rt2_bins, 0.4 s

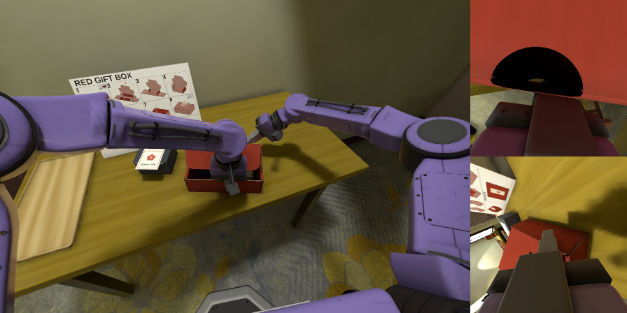R 629 -147 79, 14 69 -71, -14 -69 -71, 0. L 438 -47 79, 3 -1 -100, -18 -98 1, 0. Base. Camera 128 -13 569, 66 -11 -75, -16 -99 0

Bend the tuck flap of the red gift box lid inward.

0 117 141 159 128 128 128 254 118 135 194 120 90 129 254 128 128 128
